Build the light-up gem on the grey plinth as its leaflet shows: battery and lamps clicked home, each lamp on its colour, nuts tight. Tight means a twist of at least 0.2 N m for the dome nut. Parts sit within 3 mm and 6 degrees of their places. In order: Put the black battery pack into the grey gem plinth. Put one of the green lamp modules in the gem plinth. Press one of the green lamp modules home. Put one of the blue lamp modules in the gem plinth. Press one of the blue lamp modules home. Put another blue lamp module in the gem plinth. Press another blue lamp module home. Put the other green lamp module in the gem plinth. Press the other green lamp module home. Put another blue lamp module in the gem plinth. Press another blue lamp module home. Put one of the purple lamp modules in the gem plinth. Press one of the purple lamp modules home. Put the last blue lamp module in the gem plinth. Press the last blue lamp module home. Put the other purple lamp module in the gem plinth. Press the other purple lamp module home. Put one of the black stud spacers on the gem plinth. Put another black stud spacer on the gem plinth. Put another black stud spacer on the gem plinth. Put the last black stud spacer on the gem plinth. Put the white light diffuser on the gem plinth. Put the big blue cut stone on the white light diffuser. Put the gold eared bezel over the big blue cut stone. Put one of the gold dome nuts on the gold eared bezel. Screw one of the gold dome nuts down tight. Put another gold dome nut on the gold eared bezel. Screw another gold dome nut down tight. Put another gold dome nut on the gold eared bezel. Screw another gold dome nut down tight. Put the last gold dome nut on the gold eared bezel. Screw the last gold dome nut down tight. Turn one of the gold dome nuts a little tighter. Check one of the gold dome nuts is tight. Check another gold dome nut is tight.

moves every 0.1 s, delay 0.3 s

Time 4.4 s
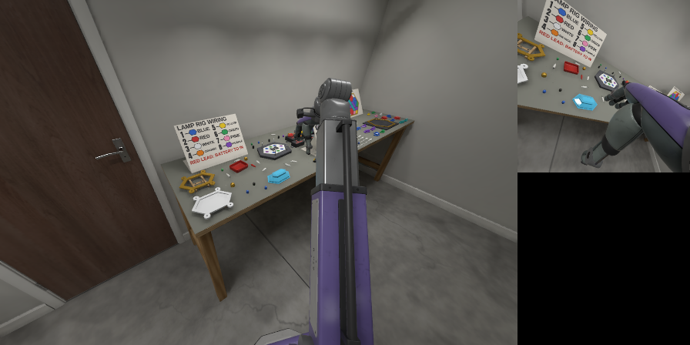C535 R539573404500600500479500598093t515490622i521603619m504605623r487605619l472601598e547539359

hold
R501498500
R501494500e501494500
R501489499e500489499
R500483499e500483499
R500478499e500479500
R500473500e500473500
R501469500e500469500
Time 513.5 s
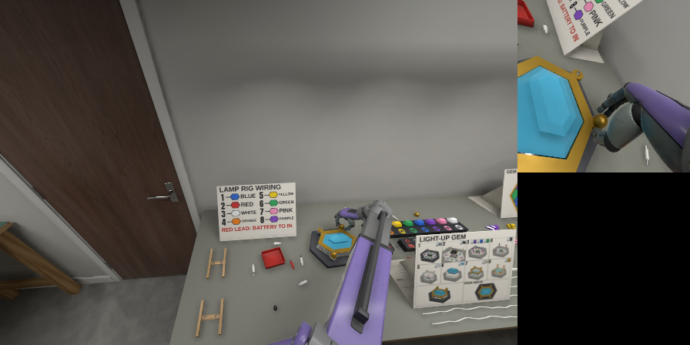C535 R609691401501600500425501566029t514526622i524569623m506569622r491532578l482533570e615638364

hold
hold
hold
hold
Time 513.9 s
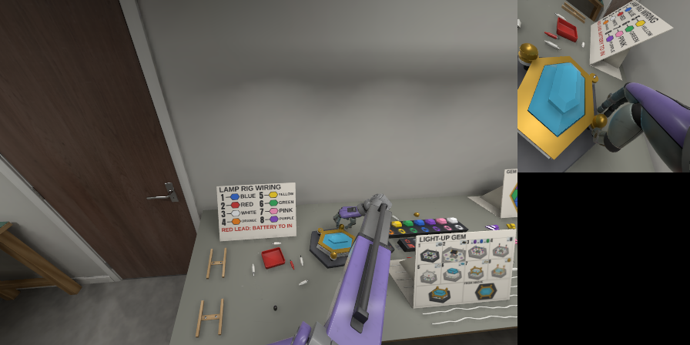C535 R609691401500600500408500539029t514526622i524569623m506569622r491532578l482533571e621638374

Rt501503500i500498500m500498500
R500499499500501500500t501506500i500494500m500495500
Rt500506500i500496500m500491500
Ri500495500m500496501
R499499500500502500500t501500500i499499500m500501500
R499499500500507500500t501506498i499496499m500499498r500499498l501499499
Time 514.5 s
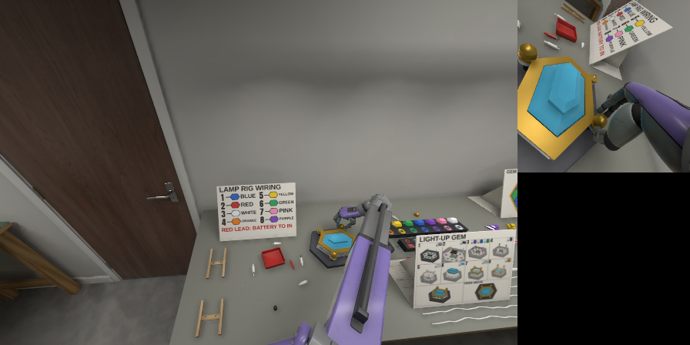C535 R609691401500600499408500539022t515529622i524566623m506566622r491532578l482533571e621639374

R500500500500525500500t501512496i499494498m500495497r500499496l501499496
R500500499500543499500t501510497i499495499m500496499l502499496
R499499499500555499500t501508498i499496499m500498500r500499496l502499496
R499499499501557499500t502508497i499495499r500499496l502500496
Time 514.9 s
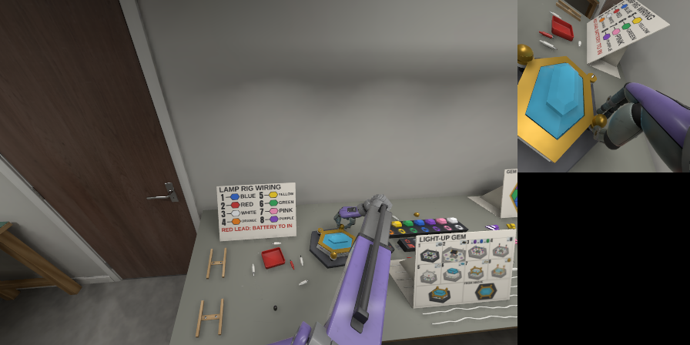C535 R609691401500600499411500545020t515530622i524564623m506565622r491531578l482532570e621638373

R499499499501558499500t503510497i499494499m499496499r500499496l501499496
R499499499501558499500t503512496m499496498r500499496l501499496
R499499499501558499500t503513496i499493498m500495498r500499496l501499496
R499499500501558499500i499492498m500495498r500499496
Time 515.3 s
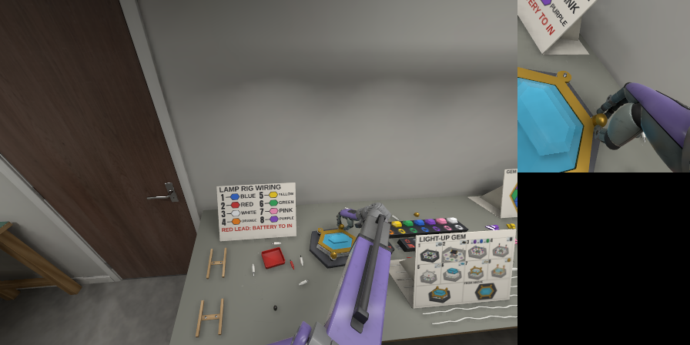C535 R609692401500600499461501592018t514531621i524564623m507564622r492530573l483531564e611638359

R499499500500558499500t503513496i499490498m500494498r500499496l500500498
R498498500500558498500r500499496l500501498
R499498501500558498500
R499499501500558498500r500500496l500501499
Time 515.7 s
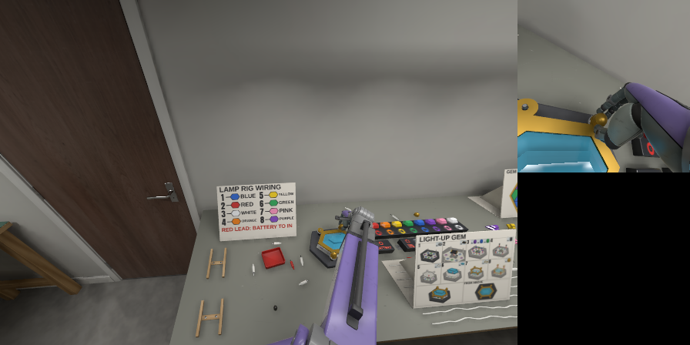C535 R609692401499600499536502593017t514532621i524564623m506564622r492529569l484530559e593638353

R500499501500558498500
R500499500499558498500
R500499500499558499500
R500499500499559499500
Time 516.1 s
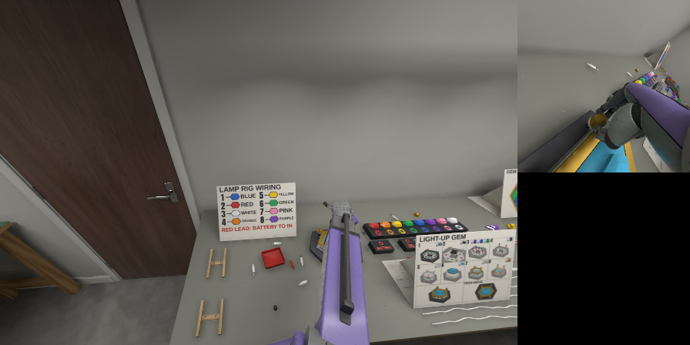C535 R609691401499600500591501542017t514531621i525564623m506564622r492528565l483531557e578638361

R500499500499558499500t504514495i498492498r500501498
R500499500499558499500
R501499500499558500500
R501498500499555501500
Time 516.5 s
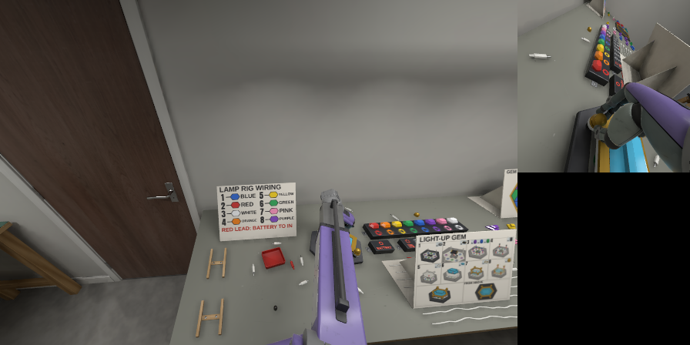C535 R609691401500600501595501467017t514531621i525563623m506563622r492528565l483531557e574638379

R501498500498537501500
hold
R500498499499504500500
hold
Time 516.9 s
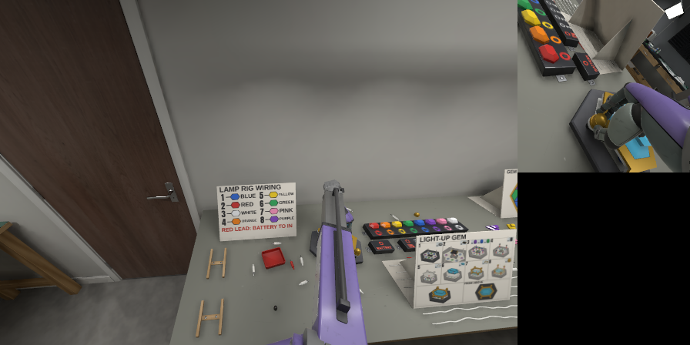C535 R609691401500600501549500413017t514531621i524564623m506563622r492529564l483531557e582639398

hold
hold
R501499499500497500500t503507498i499496499m500497499r500500499
R501499499500492500500t501500500i501500500m500499500r500499500l499500500
R500499499500475500500t500499500i500501500m500501500r499500500l499500500
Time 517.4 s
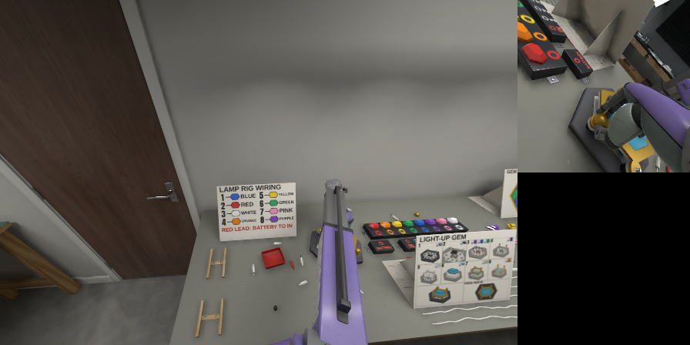C535 R609691401500600499542499409017t514531621i524564623m506563622r492529564l483531557e585639401

R500499499500457500500m500501500r500501500l501500500
R500499499500445500500t500499500i499501500m500501500r500501500l501500500
R500499499500442500500i500501500m500501500
R499499499501441500500t500497500i500503500m500504500
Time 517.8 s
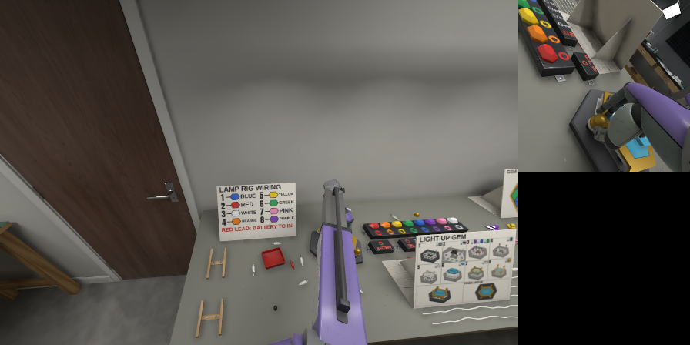C535 R609691401500600499560500420020t514529622i525565623m506564622r492529564l482531557e583639399

R499498499501442500500i500503500m500503500
R500498499501443500500i500503500r500500501l500500502
R500499499501443500500m500501500r499500507l500500507
R500499498502442500500t501500500r499501506l500499508
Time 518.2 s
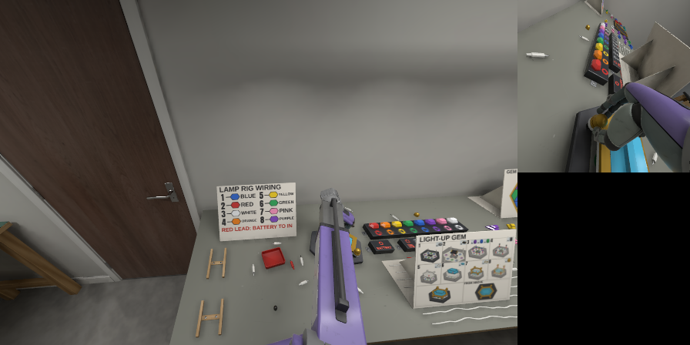C535 R609692401499600499599501484025t514527622i524567623m506567622r492529564l483531556e574638381

R500499498502442500500m500501500l500500506
R500498499502442500500i499500500r500501503l500500505
R501499499501443501500r500501503l501500504
R501499500501442501500r500501503l501500504
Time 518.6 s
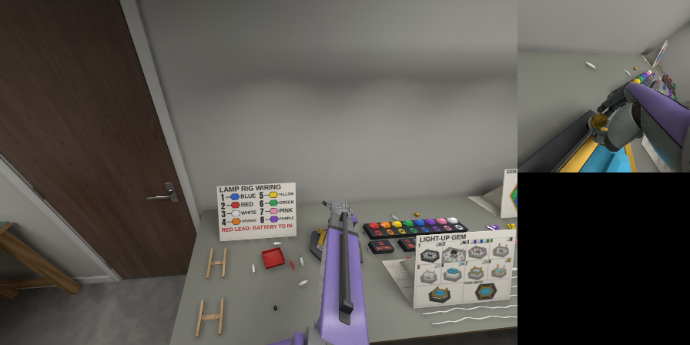C535 R609692401500600498583502556028t514526622i524569623m506569623r492530571l482530563e577638362

R501499500502442501500r500501503l500501502
R501498500502442501500r500500502l500501502
R501498500501441502500r500500502l500501502
R501499501500441502500l500501502
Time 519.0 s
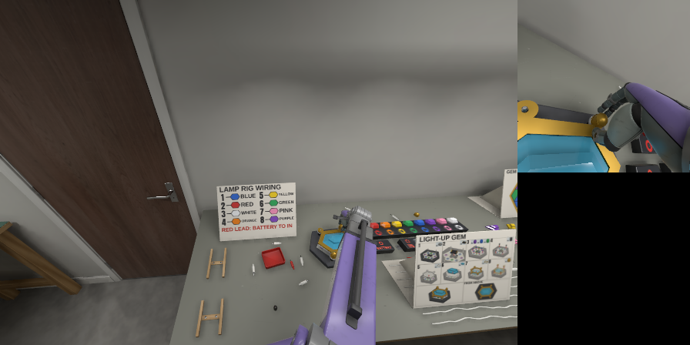C535 R609692401501600498521502598028t515526622i523569623m506569623r492531575l483530567e591638353

R500499501500442502500l500501502
R500499500500442502500l500501502
R500498500500445502500
R500498500500463502500
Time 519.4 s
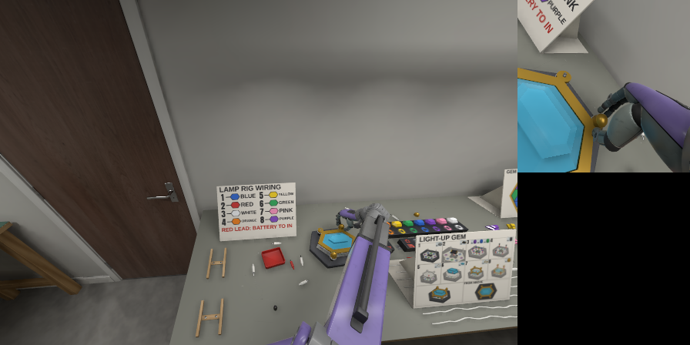C535 R609692401501600499447502585028t515526622i523569623m506569623r492531578l482532569e609638358

R500499500499483501500
R499499499499496501500
hold
R500499500
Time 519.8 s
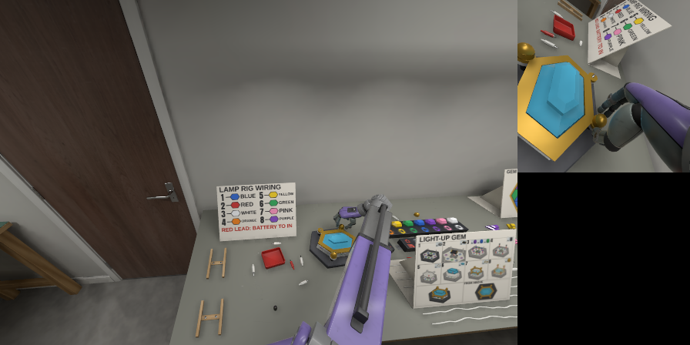C535 R609691401500600500408500540028t515526622i523569623m506569623r492531578l482532570e620638372

R500499500500501500500t500503500i500496500m500497500
Rt500505500i500495500m500496500
R499499499500501500500i500494500m500496500
Rt500501500i500494499m500496500
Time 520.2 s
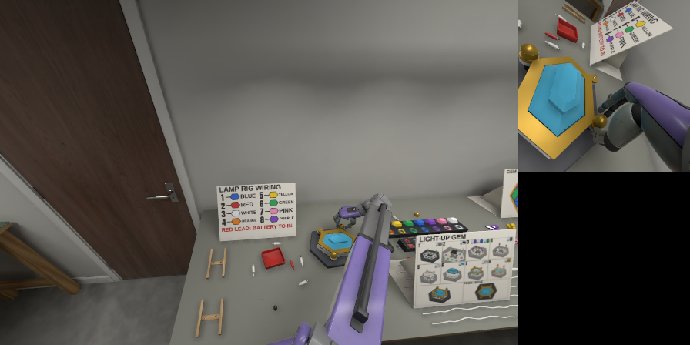C535 R609691401500600500408500538028t515526622i523569623m506569623r492531578l482532570e621638374

R500500500500502500500t500499500m500496500
R500500500500504500500t501501500i500499500m500501500
R500499500500515500500t501508498i500497500m500499499r500500499l500500499
R500499499500534500500t502514496i499494499m500496498r500499496l501499497
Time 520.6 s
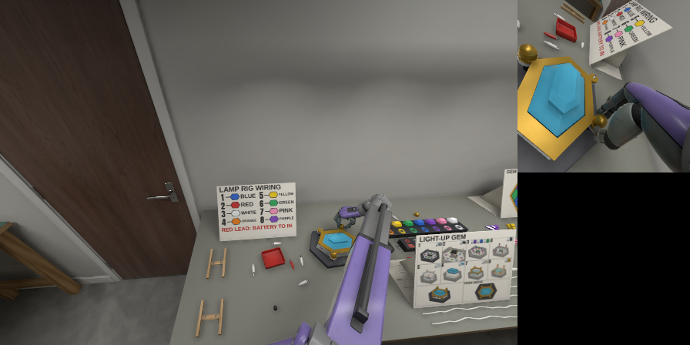C535 R609691401500600499408500540021t514528622i524563623m506565623r492531578l482532570e621638374

R499499499500550499500t502516494i499492498m500493497l502499496
R499499499500557499500t502514495i498492498r500499496l502500496
R499499499501558499500t503514495i498492498m500492497r500499496l502500496
R500499500501558499500t504514496r500499496l501499496
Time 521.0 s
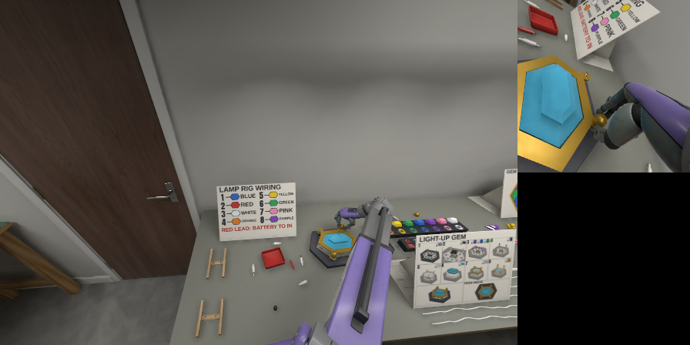C535 R609691401500600499424500564018t514531622i524563623m506565622r492531576l482531568e619638369

R500498499501558499500r500499496l501499496
R500498500501557499500r500499496l501499496
R500499499501558498500t506514496i498492498r500499496
R500499500500558498500i498491498r500499496l500500498
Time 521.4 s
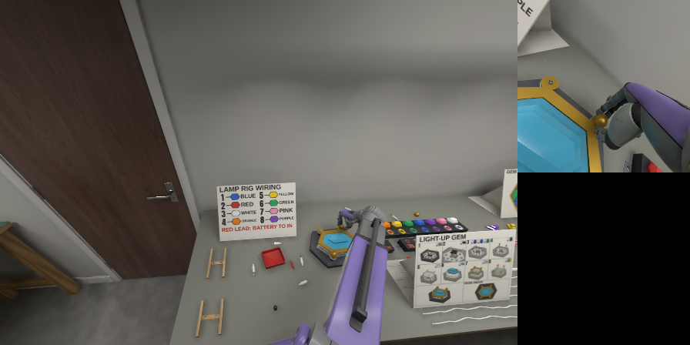C535 R609692401499600498489501599017t512531621i524562623m506564622r492530572l484531563e604638355

R499499500500558499500t507513496r500499496l500500498
R499499500500558499500t509513496r500500496
R499499500500559499500t512513496l500501499
R500499500499558498500
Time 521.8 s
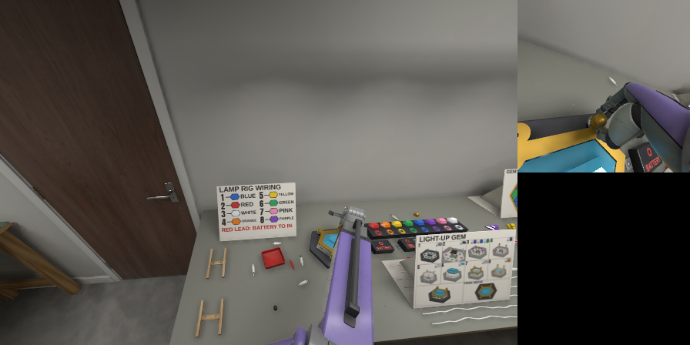C535 R609692401499600499561501579016t510532621i524563623m506564622r492528568l484530559e586638354

R501498499499558499500r499500497l500501500
R500498499499558499500
R500499499499559500500
R499499498499558500500t502515494i498493498
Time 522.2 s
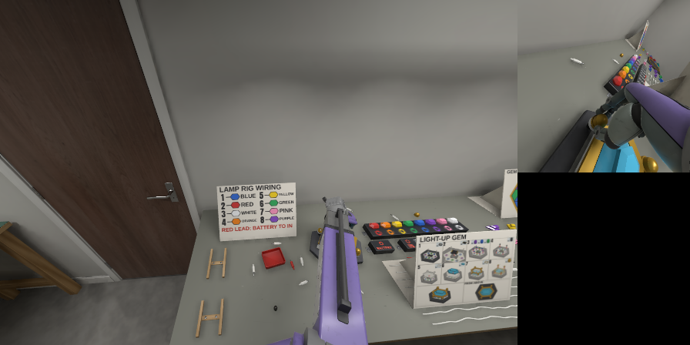C535 R609691401500600500599500515017t514530622i525562623m506564622r492529565l483531557e575638367

R500499498499559500500
R499499497499558501500t501515495i497491498m499490497
R499498498499547501500t501513496i498492498m499492498
R499498499499526501500
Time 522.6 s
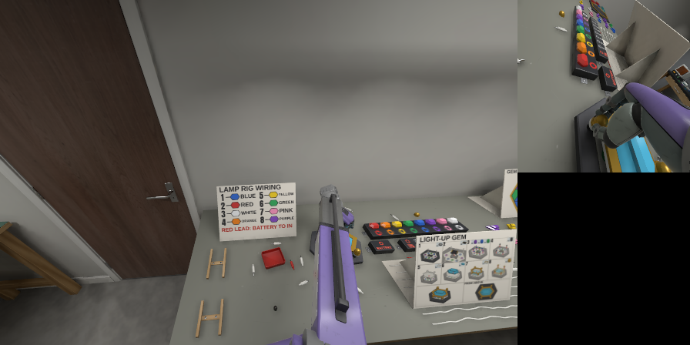C535 R609692401500600501582500442016t518531622i525562623m506564622r492528564l483531557e575638387

Rt505515495i498491498
Rt506517495m500492497
hold
Rt505513496i498494498m500494497
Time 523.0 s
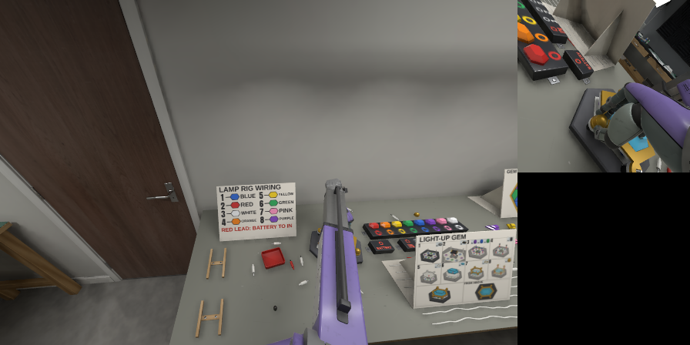C535 R609691401500600500542500409016t514531622i525561623m506563623r492528564l483531557e585639401

R499499498500500500500t502504499i499498500m500498500r500500499
R499499498500501500500t500499500i500501500m500501500r500500501l500500501
R499499498500500500500r499500500l499500500
R499498499t500500499i500501500r500500499l501500500
R499492499500498500500t500500499m500501500r500500499l501500500
R500484500500497500500t500498499i499502500m500504500l501500500
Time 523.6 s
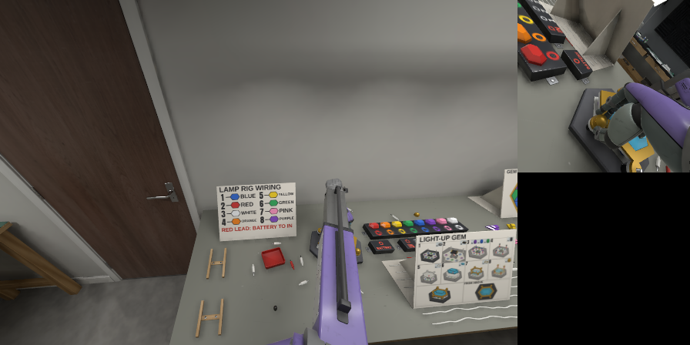C535 R609691401500600499541499409019t513529622i525562623m506564623r492528565l482531557e586639401

R504476501500492500500t501494500i500511500m500507500r500500503l500500502
R509474503500487500500t501491500i499512500m500509500r500499505l500500508
R512477504500482500500t501494501i499508500m500506500r500502509l500499508
R514482506500480500500l500501507
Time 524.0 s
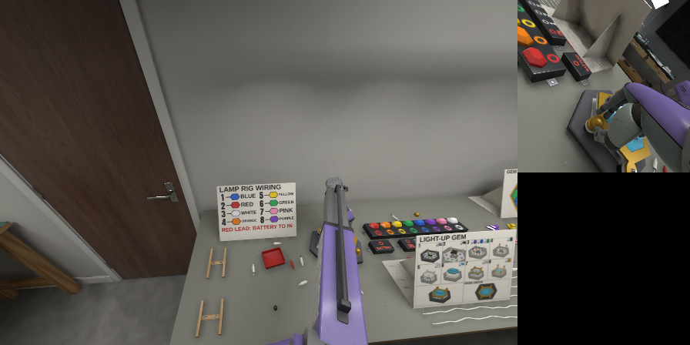C535 R609689401500600499543499410021t513528622i525564623m506566623r492528565l483531556e585637401

R514484506501480500500t501500500r500501504l500501503
R515485507501480500500r500501503l500501502
R515484508501480500500r499501503l500501502
R515483509500479499500r499502503l500501505
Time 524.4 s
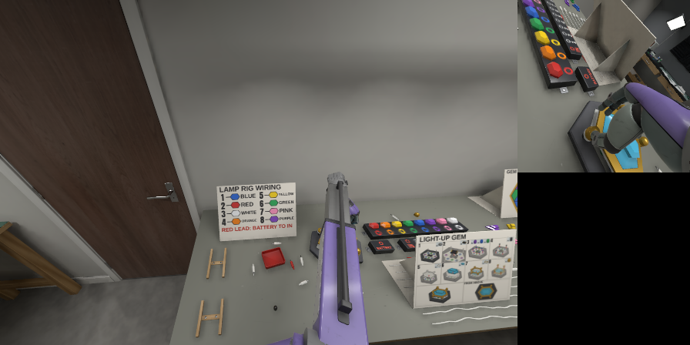C535 R614679403500600499563499422039t514520622i524574623m506574623r492530574l482531565e585629399

R516481509500479499500
R516480509500480499500
R517479510501480500500
R516479510501480500500
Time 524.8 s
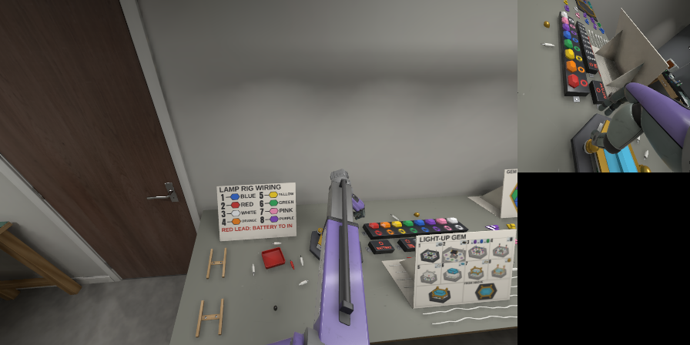C535 R620673406500600499582500442038t515521622i524574623m506574623r491531577l482532568e586624397

R516480510501480500500l500500501
R515480510500482499500
R512484508500485499500
R508489505501490500500
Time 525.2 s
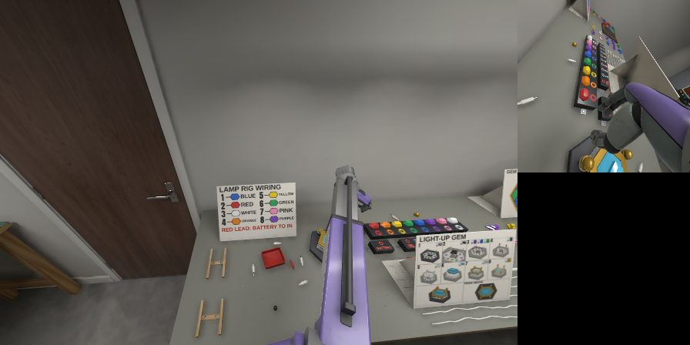C535 R626666410500600499594500466038t515521622i524574623m506574623r491532578l482532570e589618394

R503494502501495500500
hold
hold
hold
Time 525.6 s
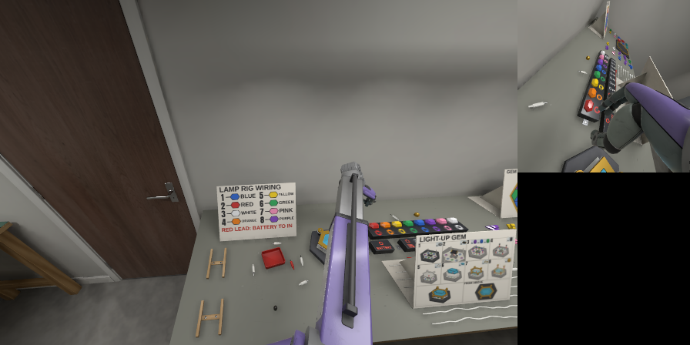C535 R630661413500600499599500483038t515521622i524574623m506574623r491532578l482532570e592613392

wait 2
B499498501
B497495502
B495492503
B493488505
